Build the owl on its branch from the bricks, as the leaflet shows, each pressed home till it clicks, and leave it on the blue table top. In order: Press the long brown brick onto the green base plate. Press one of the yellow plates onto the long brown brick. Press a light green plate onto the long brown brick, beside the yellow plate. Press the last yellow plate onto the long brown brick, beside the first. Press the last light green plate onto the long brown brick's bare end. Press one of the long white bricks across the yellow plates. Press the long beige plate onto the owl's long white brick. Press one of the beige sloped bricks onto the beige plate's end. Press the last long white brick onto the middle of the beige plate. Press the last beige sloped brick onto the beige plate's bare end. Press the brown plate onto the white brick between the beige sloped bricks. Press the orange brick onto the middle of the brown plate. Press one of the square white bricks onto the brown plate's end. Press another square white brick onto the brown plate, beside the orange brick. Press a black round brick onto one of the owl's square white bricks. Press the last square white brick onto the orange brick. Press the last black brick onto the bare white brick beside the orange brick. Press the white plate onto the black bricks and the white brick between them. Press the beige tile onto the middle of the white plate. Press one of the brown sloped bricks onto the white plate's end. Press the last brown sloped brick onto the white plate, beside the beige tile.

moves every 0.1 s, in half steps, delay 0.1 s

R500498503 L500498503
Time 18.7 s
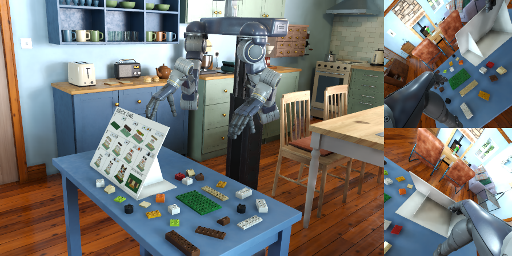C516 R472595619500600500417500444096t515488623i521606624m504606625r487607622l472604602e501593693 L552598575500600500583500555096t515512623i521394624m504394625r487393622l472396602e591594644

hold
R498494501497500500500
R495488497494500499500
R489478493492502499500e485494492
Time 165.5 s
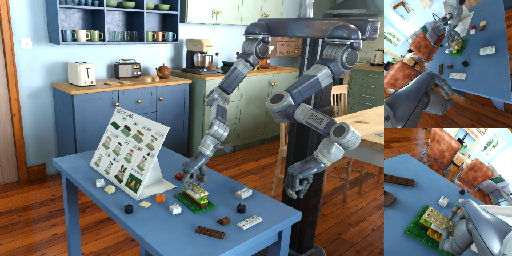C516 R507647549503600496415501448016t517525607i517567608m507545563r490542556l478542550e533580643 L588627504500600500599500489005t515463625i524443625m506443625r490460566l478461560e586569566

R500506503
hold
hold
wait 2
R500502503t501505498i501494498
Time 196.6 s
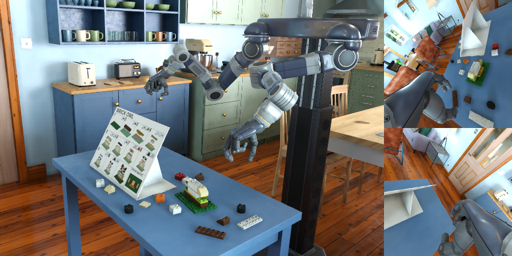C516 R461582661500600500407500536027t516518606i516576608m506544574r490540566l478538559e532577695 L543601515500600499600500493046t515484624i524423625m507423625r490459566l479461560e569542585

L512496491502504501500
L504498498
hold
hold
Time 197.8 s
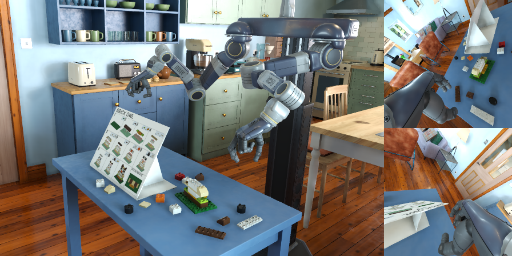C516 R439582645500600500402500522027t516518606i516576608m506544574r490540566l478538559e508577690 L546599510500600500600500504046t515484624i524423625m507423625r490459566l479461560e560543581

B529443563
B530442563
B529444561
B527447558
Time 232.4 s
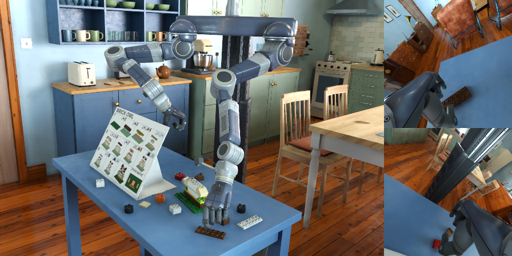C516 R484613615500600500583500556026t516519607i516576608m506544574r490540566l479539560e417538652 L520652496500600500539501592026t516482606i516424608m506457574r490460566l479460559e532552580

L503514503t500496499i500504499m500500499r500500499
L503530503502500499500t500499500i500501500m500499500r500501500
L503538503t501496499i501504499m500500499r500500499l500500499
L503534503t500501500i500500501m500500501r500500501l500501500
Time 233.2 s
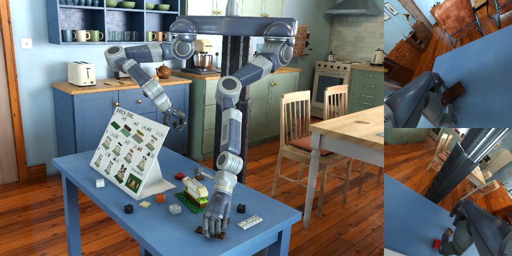C516 R484613615500600500583500556026t516519607i516576608m506544574r490540566l479539560e417538652 L520661497500600501539499592024t516480606i517427608m506457574r490460566l479461559e537558577

L503502503
hold
hold
Lt501497501i500503501
Lt501489500i501511501
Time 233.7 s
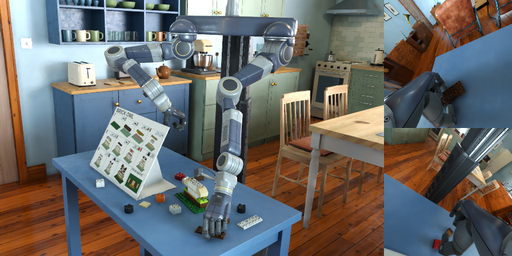C516 R484613616500600500583500556026t516519607i516576608m506544574r490540566l479539560e417538652 L520661496500600500539500592024t516480606i517427607m506457574r490460567l478461560e537559577

Li501511501
Lt501491500
Lt500500498i500503498m500500499r500500499l500500499
Lt500495497i501507496m500500497r500500497l501500497
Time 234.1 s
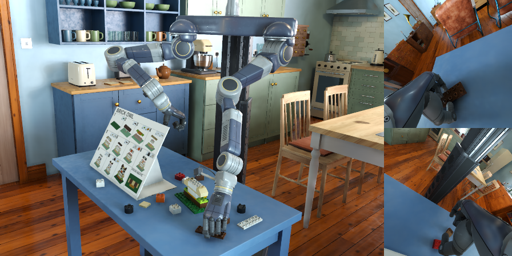C516 R484613616500600500583500556026t516519607i516576608m506544574r490540566l479539560e417538652 L520661496500600500539500592015t517475608i517433609m506457574r490460567l478461560e537559577

L503502503t501491495i502510494
L494484507500502500500i502509496m500500497r500500497l501499497
L480466514500508500500m500500497r500500497
L456456525500516500500m500500497r500500497l500500498e467470521
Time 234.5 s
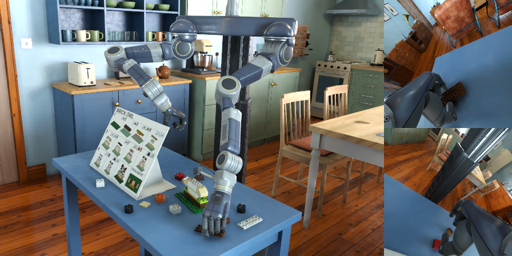C516 R484613615500600500583500556026t516519607i516576608m506544574r490540566l479539560e417538652 L519659497500600500540500591016t517475607i518433607m507456571r490460563l479460556e536558578

L438456539500522500500m500500497r500500497l500500498e465470526
L430456553500526500500e462472545
L435456564500526500500m500500497r500499497l500499498e461474554
L447454574500526500500e460472563
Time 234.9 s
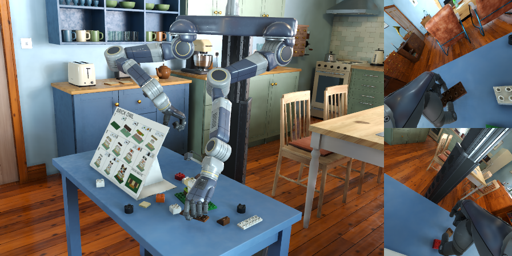C516 R484613616500600500583500556026t516519607i516576608m506544574r490540566l479539560e417538652 L505650506500600500555500583015t518475607i518433607m507456567r490460560l479460554e528552586

L462454583500528500500m500500497r500499498l500499498e463472570
L479454590501528502500
L496456594503528501500m500499498r500499498
L518464596502528499500e485488577
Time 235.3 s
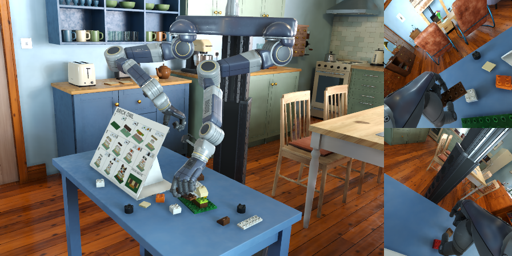C516 R484613616500600500583500556026t516519607i516576608m506544574r490540566l479539560e417538652 L497640525500600500571500570016t518475607i518433608m507456564r490459557l478459552e520546602

L533470592500528500500e492492574
L541480578500524500500r499498499l500499499e499502558
L543490563502520499500e503510542
L537502546502514499500e504510526
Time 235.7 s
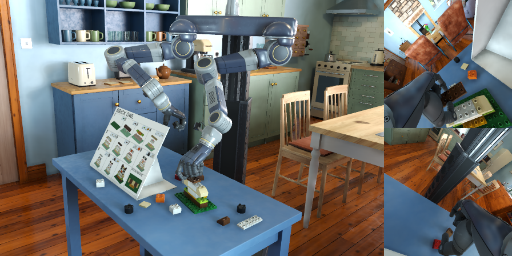C516 R484613616500600500583500556026t516519607i516576608m506544574r490540566l479539560e417538651 L503634543500600499584501555016t518475607i518433608m507455563r490457556l478458551e517545619

L529508530502510499500e505512513
L517508517502508499500
L509506507
hold
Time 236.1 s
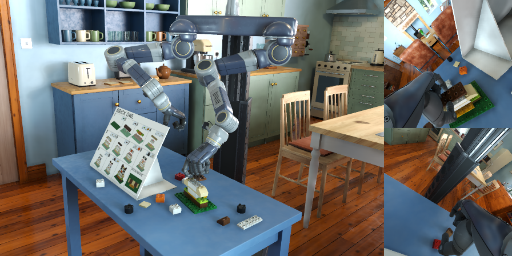C516 R484613615500600500583500556026t516519607i516576608m506544574r490540566l479539560e417538651 L508635549500600500587500549016t518475607i518433608m507455563r489457555l478458551e519547624

hold
L503500501
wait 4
L501516497506502504500
L502530495508502505500
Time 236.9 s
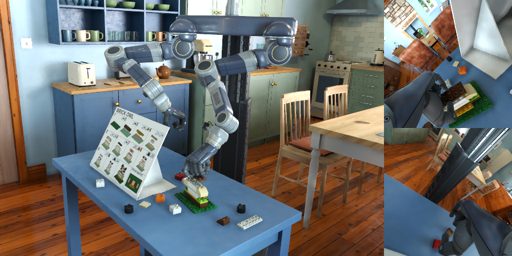C516 R484613616500600500583500556026t516519607i516576608m506544574r490540566l479539560e417538651 L508636549500600500587500549016t518475607i518433608m507455563r489457555l478458551e519548624

L504524494506502504500
L502512499
L501506502
L501506502
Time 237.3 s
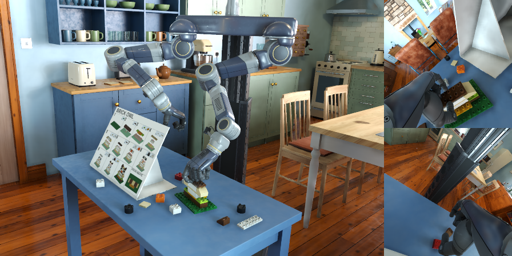C516 R484613615500600500583500556026t516519607i516576608m506544574r490540566l479539560e417538651 L508641548497600505588500547016t518475607i518433608m507455563r489457555l478458551e520551619

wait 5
Lt500496498i501505498
L503502501t501500500i500501500
L503500501t500502500i500499500
Lt499503500i499497500
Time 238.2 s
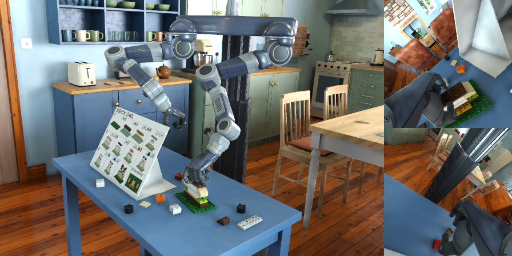C516 R484613616500600500583500556026t516519607i516576608m506544574r490540566l479539560e417538651 L508641548497600504588500547016t518475606i518432607m507455563r489457555l478458551e520552619

L503498501t499504501i500496500
L503494501t500503500
L503482503495500498500t500501500i500498500m500501504r500502504l501502503
L504474505492500495500i499499500m500500506l500501503e493482522
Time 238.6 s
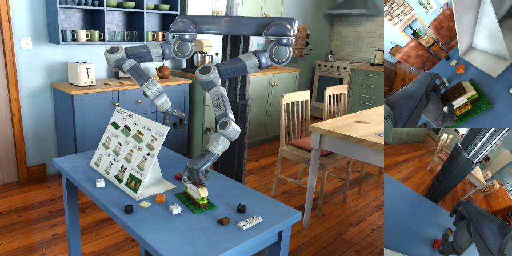C516 R484613615500600500583500556026t516519607i516576608m506544574r490540566l479539560e417538651 L508641548497600505588500547022t517479607i518428608m507455563r489457555l478458551e520552619

L503480503t499499500m500500506r500502507l500501503e494484513
L503492501497500499500m500500506r500500504l501503504e497494503
Lm500501505r500500504l501502504
Ll501501503
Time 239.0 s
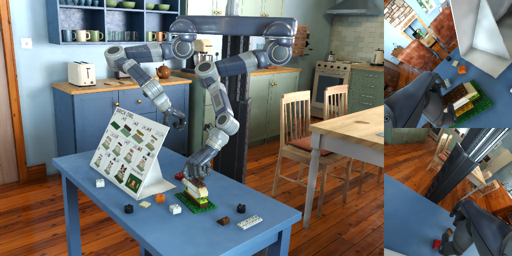C516 R484613616500600500583500556026t516519607i516576608m506544574r490540566l479539560e417538651 L508637548500600500588500547022t517479607i517428608m507456570r490459562l478460555e519549622

Lr500500502
Lm500500501l500500502
L503500501500512500500t500495500i500505500r500501502
L503500501500534500500
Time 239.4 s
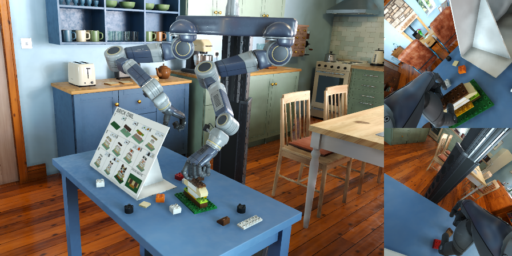C516 R484613616500600500583500556026t516519607i516576608m506544574r490540566l479539560e417538651 L508637548500600500589500546021t517478607i517428608m507457574r490459565l478461559e519549622

L503500501500560500500t501496500i501505500e514534458
L503498501501584502500i501505500
L502498499501598502500t501499500i501505500e525542426
L504500500500602500500t500498500i500505500
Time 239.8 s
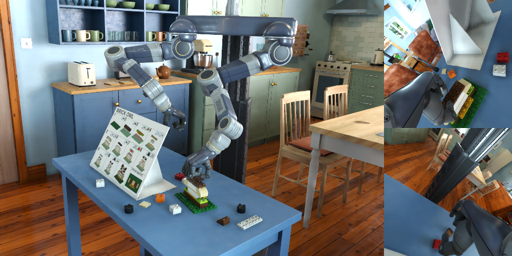C516 R484613615500600500583500556026t516519607i516576608m506544574r490540566l479539560e417538651 L508637548500600500600500497013t517473607i518435608m507457574r490460566l478461559e522556614

L503500501500602500500t500497499i500505500e529526426
L503500503501600502500t500496499i500505500
L503498503501588502500t500496500i501505500
L504498500500570500500t500497500e516502453
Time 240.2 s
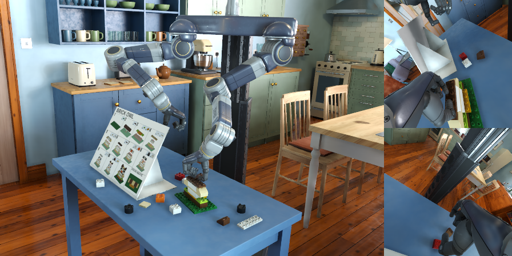C516 R484613615500600500583500556026t516519607i516576608m506544574r490540566l479539560e417538651 L508637548500600500570500428006t518469606i518441608m507457574r490460566l478461559e528562599

L501502502500544500500t500497500i500502500
L495510504500518500500t500496500
L495516504t500496500
L499520503t500499500
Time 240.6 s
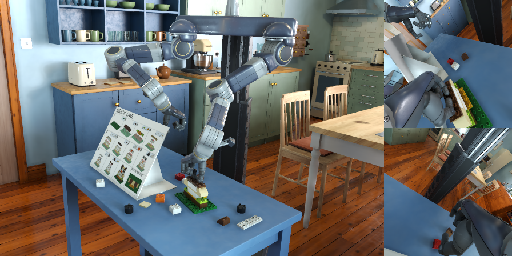C516 R484613616500600500583500556026t516519607i516576608m506544574r490540566l479539560e417538652 L508639549500600500547500412000t518465606i519445607m507457574r490460566l478461559e531563593

L502528499t500498498i500503499m500500499r500500499l501500499
L504534499t501492496i501508497m500500497r500500497l501499498
L503536497t501487494i502512495l501499497
L503536497t502487495i502510497m500500497r500500497
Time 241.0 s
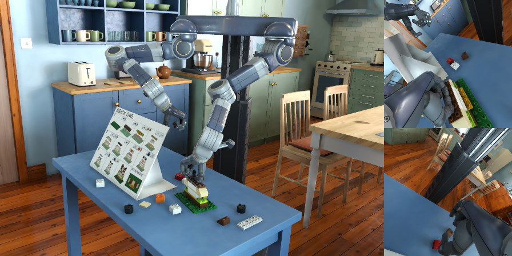C516 R484613616500600500583500556026t516519607i516576608m506544574r490540566l479539560e417538651 L507640549500600500547501412000t518461602i520449602m507457572r490460564l479461558e532564591

L504536499t501489496m500500497r500500497l501500498
Lt501490497i501508499m500500497r500500497l500500498
Lm500500497r500500497l500500498
Li501507499m500500497r500499497l500500498
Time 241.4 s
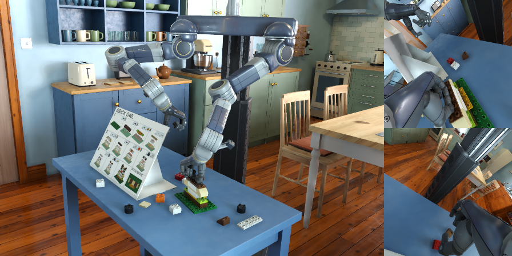C516 R484613616500600500583500556026t516519607i516576608m506544574r490540566l479539560e417538651 L507641549500600501547501412000t519461602i520449602m507457568r490460561l479460555e532564590

Lt501491498m500500497r500499497l500499498
L506536500m500500497l500499498
L506540498r500499498l500499498
Li501506500m500499498
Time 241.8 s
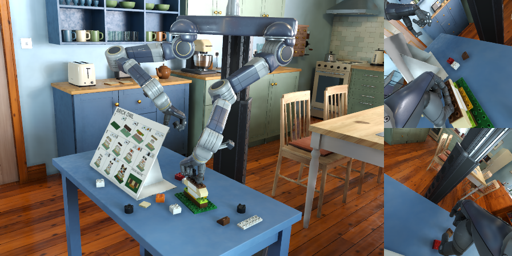C516 R484613616500600500583500556026t516519607i516576608m506544574r490540566l479539560e417538651 L507641549499600501547501412000t519461601i520449602m507457565r490459558l478459552e532564590

L501502497500500500500i501507500r500499499l500499499
Lm500499499r500499499
L499506498t500490496i501507497r500499499
Lt501489495
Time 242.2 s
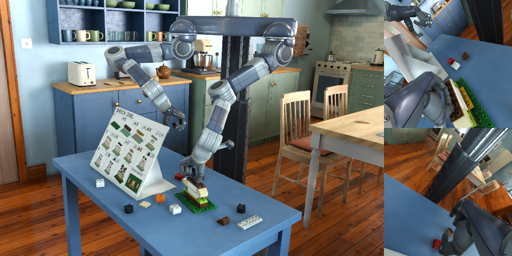C516 R484613615500600500583500556026t516519607i516576608m506544574r490540566l479539560e417538651 L507640548500600502547502412000t519460603i520449604m507455563r490458556l478458551e532564590

hold
Lt500491496r499499499
L508500503t500495498i499503499m500499499
L511490506497498499500t500498500i499500501
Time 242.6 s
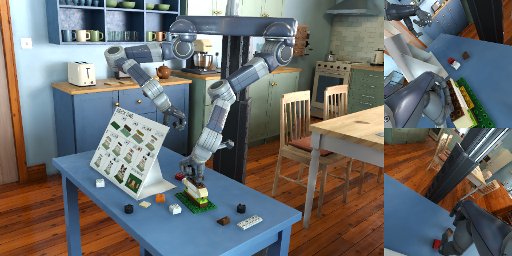C516 R484613616500600500583500556026t516519607i516576608m506544574r490540566l479539560e417538651 L507640548500600501547501412000t519460604i521449605m507455563r490457556l478458551e532564590

R503500501 L508488505t500499500i499499501
Lt499502502i499495502m499502509r501502507l501502506
hold
hold
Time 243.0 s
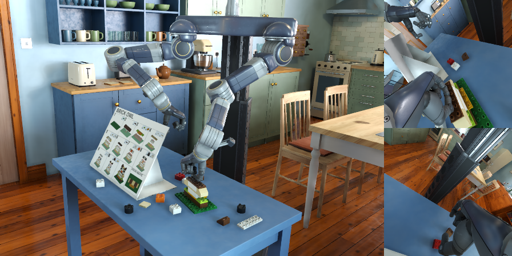C516 R484613616500600500583500556026t516519607i516576608m506544574r490540566l479539560e417538652 L508639549500600500547500412000t518461606i519446607m506456567r490458559l478460554e531564593

Lm500500502r500500502
Lm500500502r500500502l500500502
Lm500500502
Lm500500502r500500502l500500502
L503500501m500500502
Lm500499502r500501501
Lr500501501l501501501
hold
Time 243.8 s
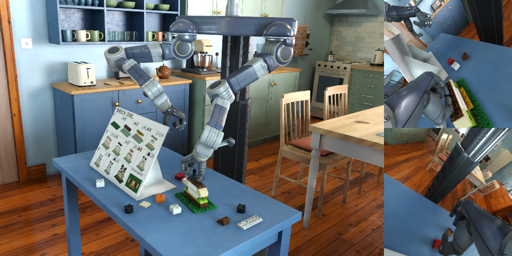C516 R484613616500600500583500556026t516519607i516576608m506544574r490540566l479539560e417538652 L508639549500600500548500412000t517462606i519444608m506457574r490459565l478460559e531564593

L503494501
L503482501
L501472502
L501470502
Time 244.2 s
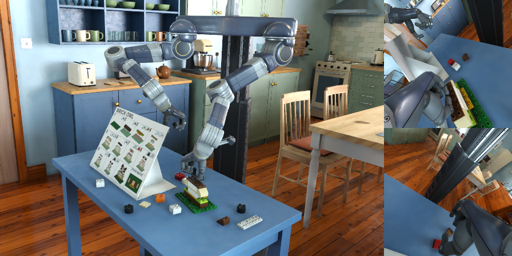C516 R484613615500600500583500556026t516519607i516576608m506544574r490540566l479539560e417538652 L508636549500600500548500412000t517462606i519444608m506456574r490460566l479461560e531563593

L503474501
hold
hold
hold
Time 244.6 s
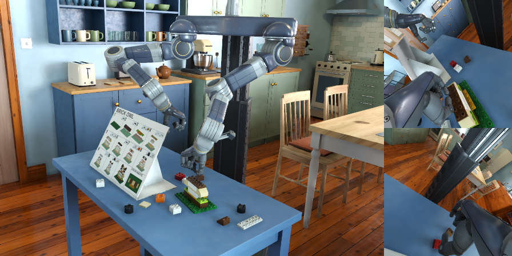C516 R484613616500600500583500556026t516519607i516576608m506544574r490540566l479539560e417538652 L508632549500600500548500412000t517462606i519444608m506456574r490460566l479461560e529562595

hold
Lt500503503i499497505m500500503
Lt500513512i498485514m499500515
Lt500532518i500467517m498484538
Lt499540513i504459510m498453545
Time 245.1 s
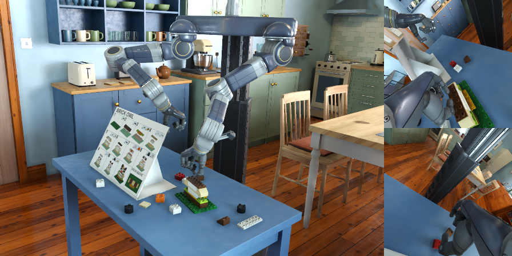C516 R484613616500600500583500556026t516519607i516576608m506544574r490540566l479539560e417538652 L508632549500600500548500412011t517471615i517432619m506457586r490460566l479461560e529562595

Lt499532504i506470501m499441531
Lt498518498i505488498m502462510
Lt499509498i503496499m502480500
Lt499504499
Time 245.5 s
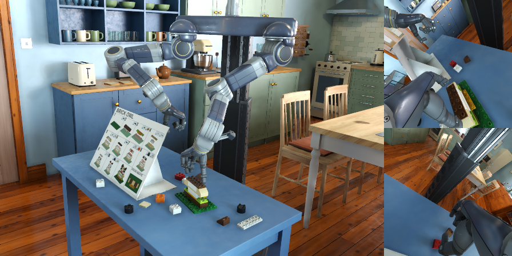C516 R484613615500600500583500556026t516519607i516576608m506544574r490540566l479539560e417538652 L508632549500600500548500412095t516509624i523399626m505401625r490460566l479461560e529562595

hold
hold
L498488501500492500500t500498501i500503501m500503500
L494478502500482500500t500490501i500512501m500512500
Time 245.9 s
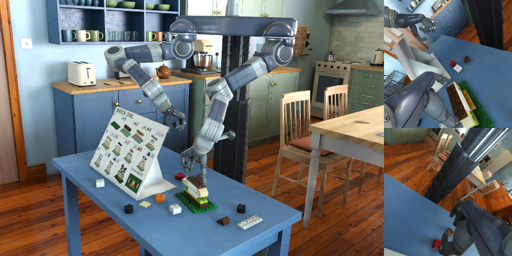C516 R484613615500600500583500556026t516519607i516576608m506544574r490540566l479539560e417538652 L508632549500600500548500412096t515512623i524395625m506394625r490460566l479461560e529562595

L480478503500474500500t500489501i500512500m501513500e485482512
L467484502500470500500t500487501i500509499m501512500e484478513
L458494501500466500500i500510499m500512500
L455504500500462500500i500513500m500512500
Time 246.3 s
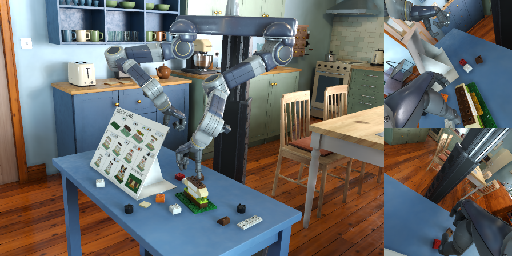C516 R484613616500600500583500556026t516519607i516576608m506544574r490540566l479539560e417538652 L502628549500600500565500424073t515498627i523409625m507410625r490460566l479461560e526559597

L454510503498462501500t500497498i500511500m500511500
L454516503498464501500t500492499m500505500
L456520502501464502500t500490500m500503500
L458522503501462502500t500497500i500503500m500503500
